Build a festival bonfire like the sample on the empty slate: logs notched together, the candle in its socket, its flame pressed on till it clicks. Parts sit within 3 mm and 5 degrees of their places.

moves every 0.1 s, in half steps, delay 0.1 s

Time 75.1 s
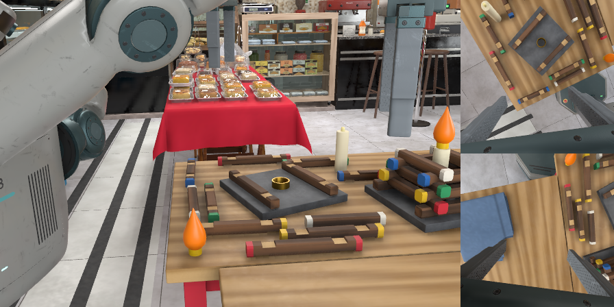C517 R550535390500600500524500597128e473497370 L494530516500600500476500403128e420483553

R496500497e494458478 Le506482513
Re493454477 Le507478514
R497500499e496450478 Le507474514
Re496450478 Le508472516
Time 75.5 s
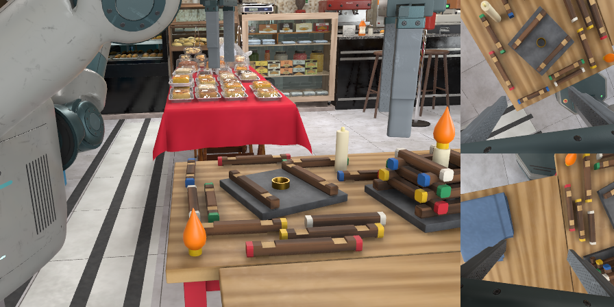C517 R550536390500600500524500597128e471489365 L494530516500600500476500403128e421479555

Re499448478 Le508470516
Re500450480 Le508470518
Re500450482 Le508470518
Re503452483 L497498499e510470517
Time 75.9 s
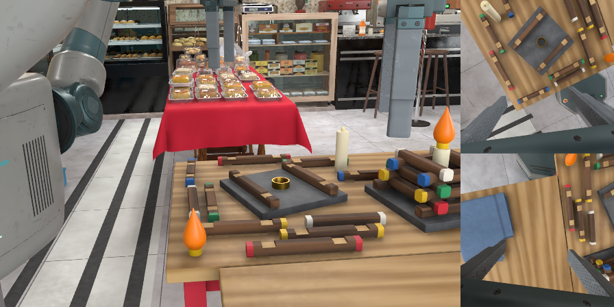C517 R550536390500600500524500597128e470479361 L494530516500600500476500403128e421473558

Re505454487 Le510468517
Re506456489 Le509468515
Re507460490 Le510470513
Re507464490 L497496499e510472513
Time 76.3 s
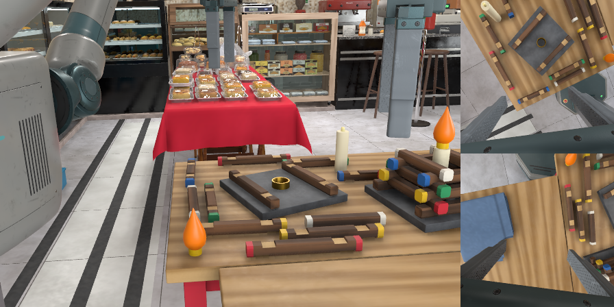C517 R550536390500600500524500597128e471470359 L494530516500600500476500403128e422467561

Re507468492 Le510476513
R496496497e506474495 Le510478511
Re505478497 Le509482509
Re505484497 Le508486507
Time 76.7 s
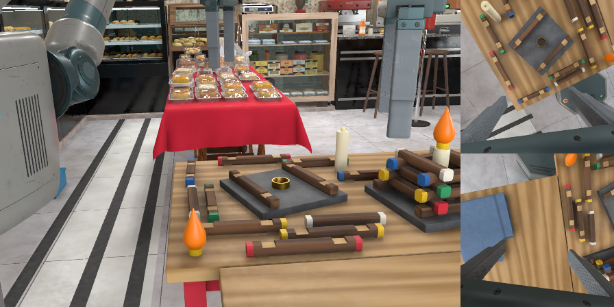C517 R550536390500600500524500597128e471464357 L494530516500600500476500403128e423463563

L496496497
R497496499
hold
hold
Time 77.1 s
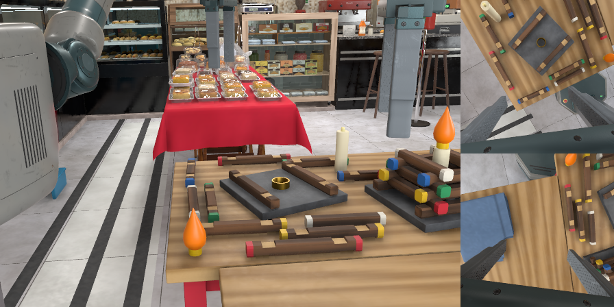C517 R550536390500600500524500597128e471462357 L494530516500600500476500403128e424462564

L497496499 B500501500
B498507500
B495515499
B493525498
B491533498
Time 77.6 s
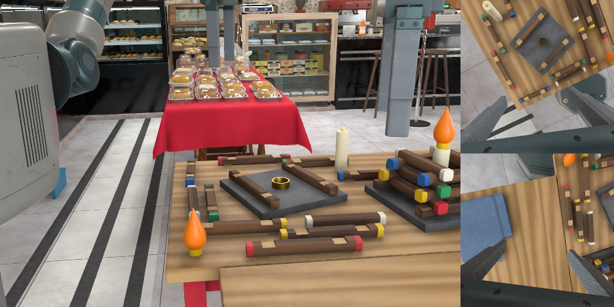C517 R550536394500600500524500597128e471462363 L494530519500600500476500403128e424463570

B489541498
B486547498
B485553498
B484557497
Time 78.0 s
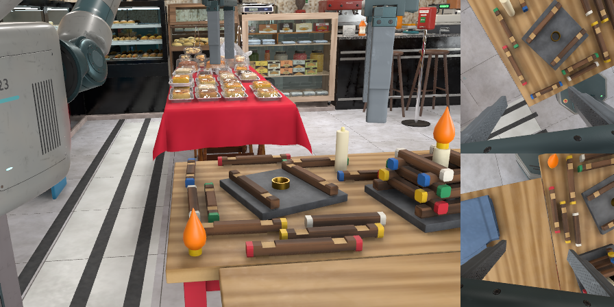C517 R549535413500600500525500597128e470462384 L494530539500600500475500403128e424462591

B483560497
B482562497
B483563497
B483562497
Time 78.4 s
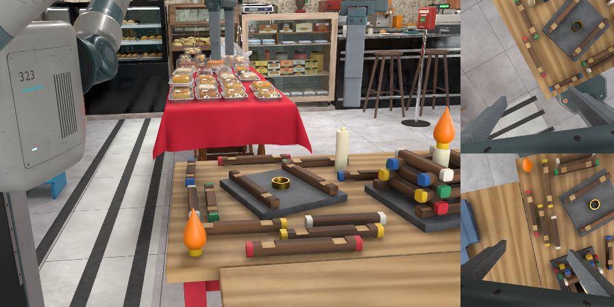C517 R548535436500600500525500597128e469462404 L494530563500600500475500403128e424462612

B483559497
B484556497
B486551497
B487545498
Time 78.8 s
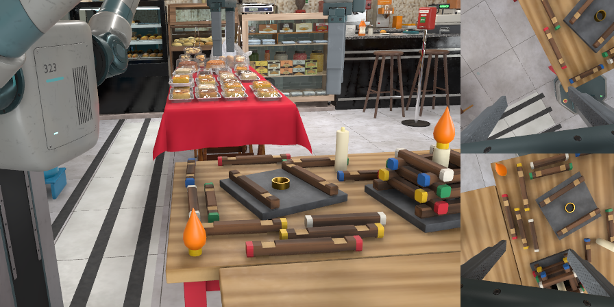C517 R547535465500600500526500596128e467462436 L495530592500600500474500404128e426462644

B489538498
B492530498
B494522499
B496513500
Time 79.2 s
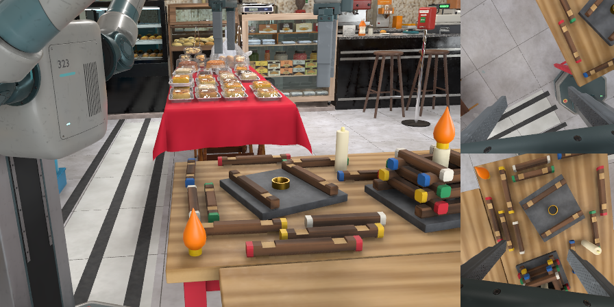C517 R547535480500600500527500596128e467462450 L495530608500600499473499404128e426462658

hold
hold
hold
hold
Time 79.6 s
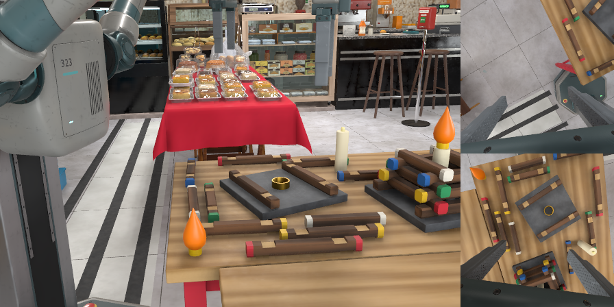C517 R547535482500600500527500596128e467462451 L495530609500600500473500404128e426462659

hold
hold
hold
hold
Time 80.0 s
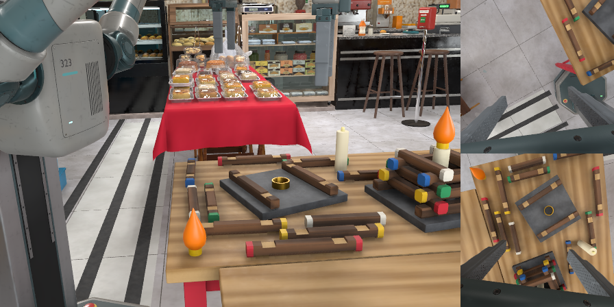C517 R547535482500600500527500596128e467462451 L495530610500600500473500404128e426462660

R496498497
L497498499
L497502504500498500500
L497506508498496501500
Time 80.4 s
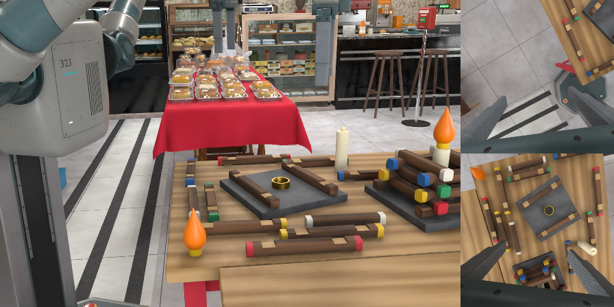C517 R547535482500600500527500596128e467462451 L495530609500600500473500404128e426462660

L496514511496492500500e504526518
L496520515494490501500e503538525
L498528519494488501500e504548531
L497534521492484502500e505554533
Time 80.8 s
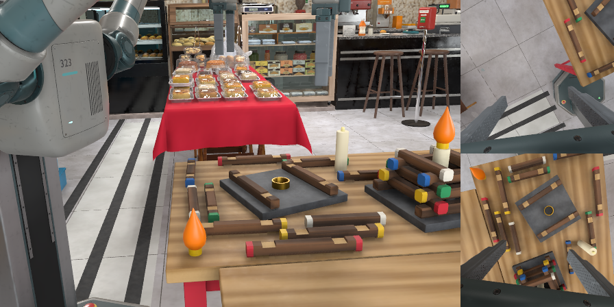C517 R547535482500600500527500596128e467462451 L495532611499600497477497403128e426466662

L499542521493482503500e509564538
L498550519491482504500e512572539
L501560517491480504500e517584541
L503566512489480505500e521590539
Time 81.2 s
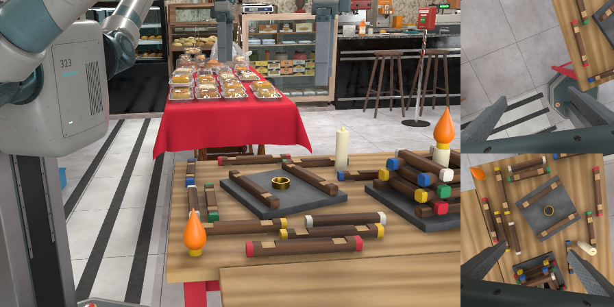C517 R547535482500600500527500596128e467462451 L495541616498600491489491401128e427481671

L504572505490480507500e530596535
L506576493491482509500e539604530
L509582482491484509500e548614526
L513584472492484511500e558618519
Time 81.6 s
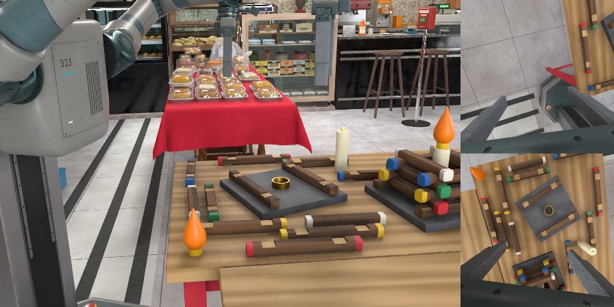C517 R547535482500600500527500596128e467462451 L497555616495599484501484401128e432499677

L516584459493486510500e568614508
L518580449495488509500e576610497
L519578438497492508500e583608492
L523572427499494507500
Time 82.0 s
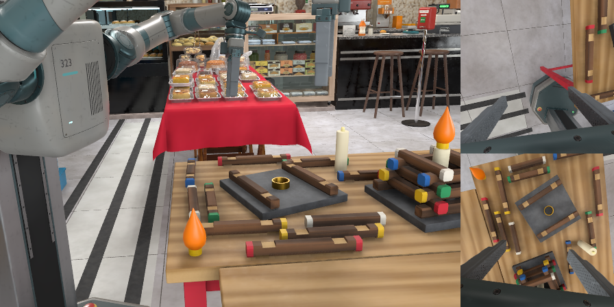C517 R547535482500600500527500596128e467462451 L500570609490597479511480403128e444519677

L524566420501496506500e598596469
L525560413503498505500e600582460
L524550409505500502500e601570451
L522542406506502499500e603558441
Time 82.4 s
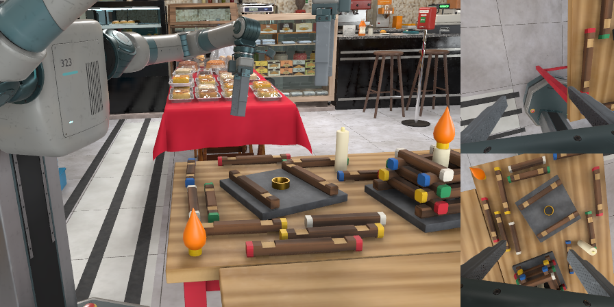C517 R547535482500600500527500596128e467462451 L505582595486597479514481403128e461534671

L522534406508502498500e599546438
L521528408509502496500e597534430
L520520411511502495500e593524430
L518516416512504492500e585516431
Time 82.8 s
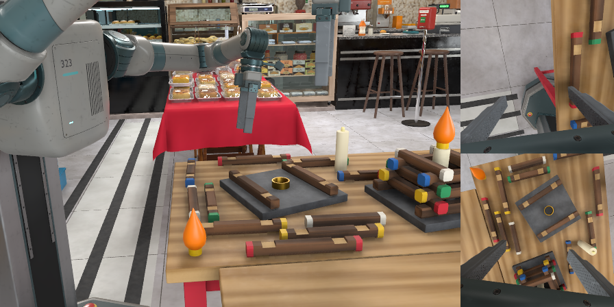C517 R547535482500600500527500596128e467462451 L508588580487598484513486402128e475540662

L514510423511504490500e578508430
L513506430511504490500e571500431
L511502435510504489500e563492437
L511498444510504489500e556488441
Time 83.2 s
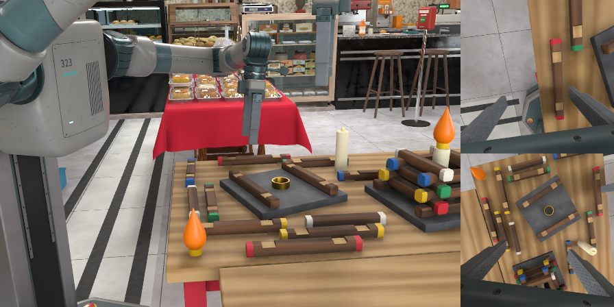C517 R547535482500600500527500596128e467462451 L512591565492599492510493401128e492541647

L508496452508504489500e546488447
L507496459507502492500e538494454
L504496467506502493500e530492464
L504496476504500494500
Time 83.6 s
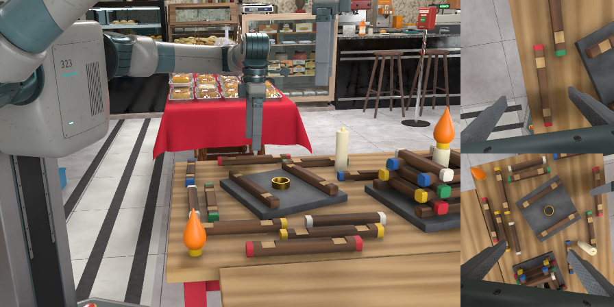C517 R547535482500600500527500596128e467462451 L514591556497600498508498400128e499539638

L501496484502500495500
hold
L498498496502500499500
hold
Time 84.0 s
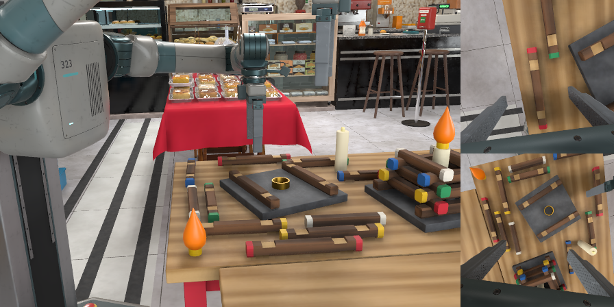C517 R547535482500600500527500596128e467462451 L514591554500600500508500400128e501539636

hold
hold
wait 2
L495496498
hold
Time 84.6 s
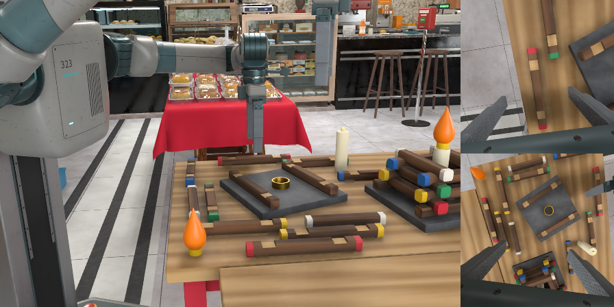C517 R547535482500600500527500596128e467462451 L514591554500600500508500400128e501539636

L495496498
hold
hold
L497498499500500500460
L497498499500500500460
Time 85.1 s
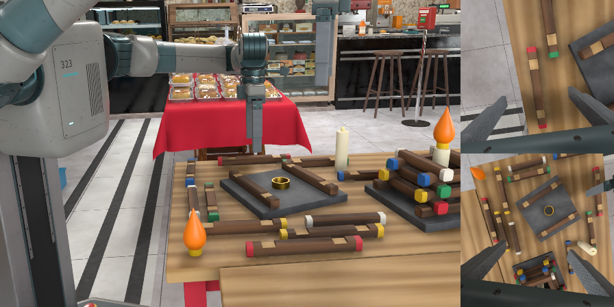C517 R547535482500600500527500596128e467462451 L514590554500600500508500400128e501539636

L497498499500500500460
L499498498500500500460
L499498498500500500460
L497496499500500500487
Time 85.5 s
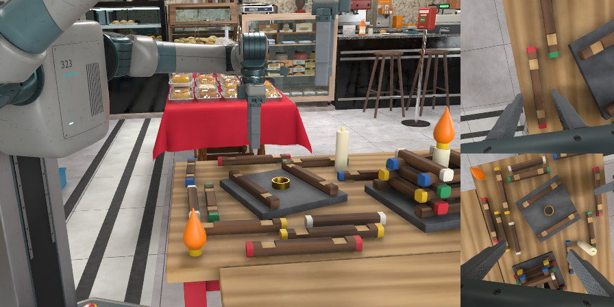C517 R547535482500600500527500596128e467462451 L514590554500600500508500400048e501539636

hold
hold
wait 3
L499522498499502498500
L501556497
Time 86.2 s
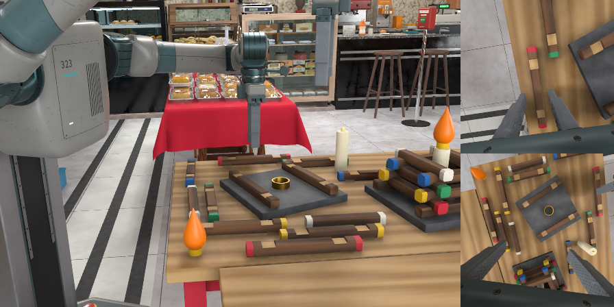C517 R547535482500600500527500596128e467462451 L514590554500600500508500400046e501539636

L499572498
L499562498
L497538499
L496516497500500500460
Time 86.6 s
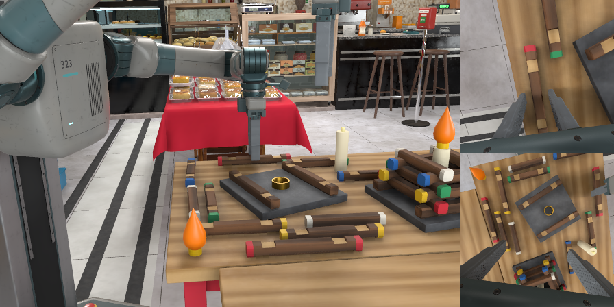C517 R547535482500600500527500596128e467463451 L514602554500600500507500400046e500545637

L497504499500500500460
L497498499500500500460
L497498499500500500479
hold
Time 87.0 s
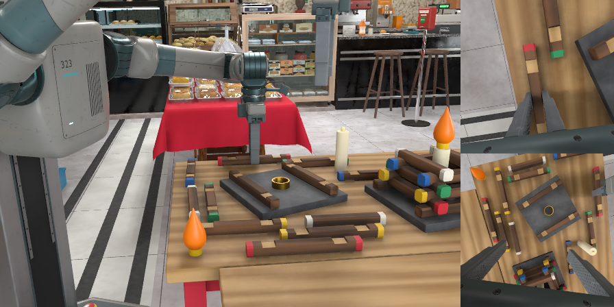C517 R547535482500600500527500596128e467462451 L514603554500600500507500400021e500545637

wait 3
R497498499500500500460
R494504492500510500460 L499484498
R487514482500524500460e504504476 L498460496
R480528467500542500460e501506451 L502440475502494499500
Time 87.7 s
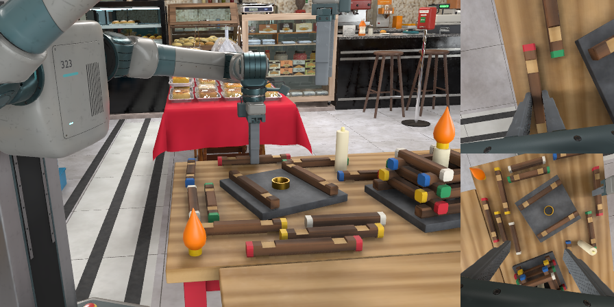C517 R546536482500600500530500595086e466462450 L514602554500600500507500400021e500544636

R473540457500558500460e500512429 L504432443502486499500
R470548450502570499500e499520419 L509440412500478500500e557470414
R468552446502576499500e499528414 L512452393500472500500e562458400
R468552446500576500500e499534414 L514462383500470500500e559460391
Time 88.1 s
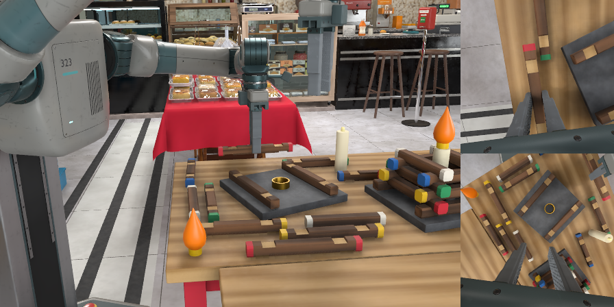C517 R542543474500600500562500578046e465464436 L516591543500600500516500401021e509538623

R467550449500576500500e500540416 L513468381499470498500e552470385
R467548449500576500500e496532427 L512476384499470498500
R467550449500578500500e493530433 L512486393499472498500
R467550449500578500500e491524443 L509500416497478499500
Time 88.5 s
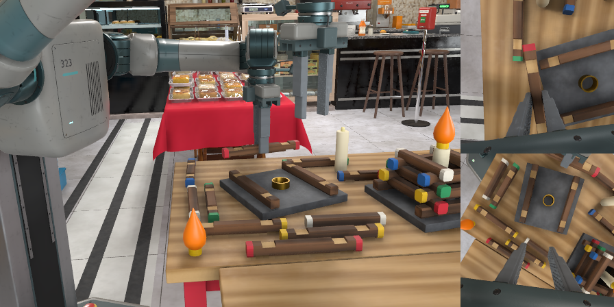C517 R538552466500600500588500547046e464468425 L518587525500600501532501405021e516534608

R467550449500578500500e490528441 L503518446497486499500
R469550448500576500500e488526446 L501524473
R469550448500576500500e489532443
R469550448500576500500e489532448
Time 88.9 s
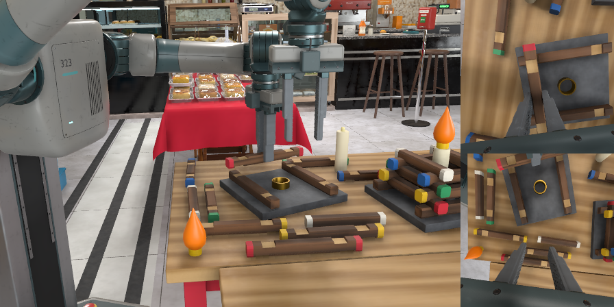C517 R532561457500600500600500500046e462472414 L519589513500600500542500409021e518535597

R467550449500578500500e487536444
R467550449500578500500e487538444
R467552449500576500500e488546442
R469552448500576500500e486544447
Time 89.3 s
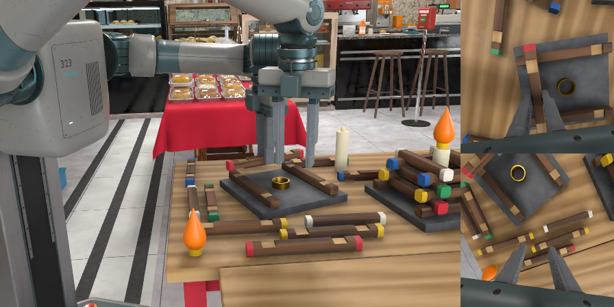C517 R526572447500600500586500449046e458479401 L519589513500600499542499409021e518536597

R469550448500576500500e483546446
R469550448500576500500e483544450
R470550450500576500500e482550449
R469548453500574500500e482540458
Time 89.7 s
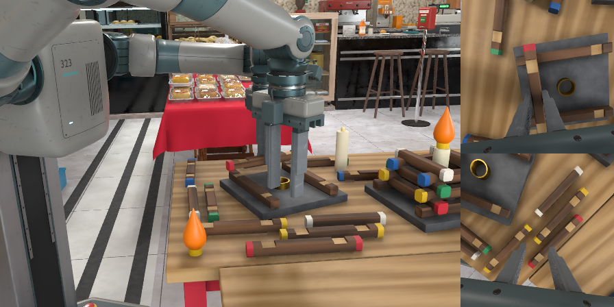C517 R521581437500600500553500415046e454486391 L519589513500600499542499409021e518536597

R472544455500568500500e482536462
R476536463500556500500e484536466
R483528473500544500500e489536472
R488516484500528500500
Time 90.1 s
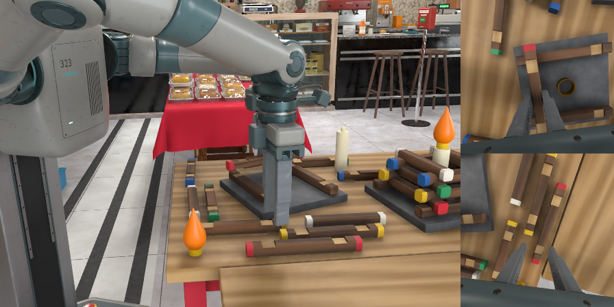C517 R517589430500600500516500401046e450492384 L519589513500600499542499409021e518536597

hold
hold
hold
R498498501
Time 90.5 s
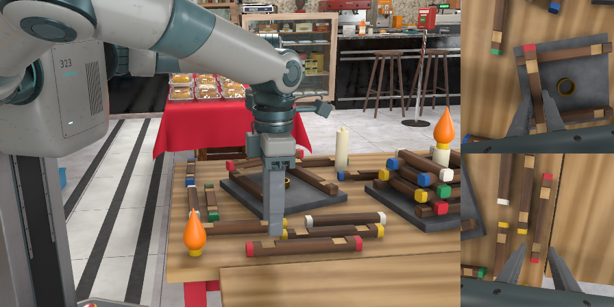C517 R516591428500600500507500400046e449493383 L519589513500600500542500409021e518536597

hold
hold
R496496502 L499498503
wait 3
R498504501 L498500501
R501534502 L498512501
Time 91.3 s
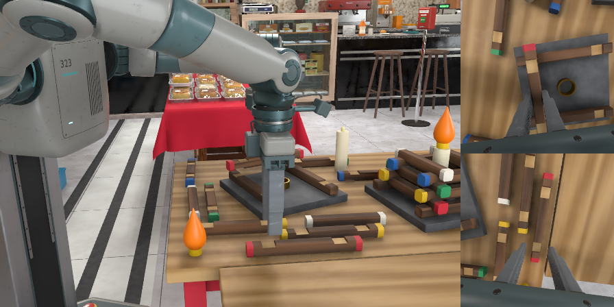C517 R516591428500600500508500400046e449493383 L519590513500600499542499409021e518536597

R501564502 L498524501500498500500
R501570502 L500530500
R501554502 L500528500
R499528503 L498516501
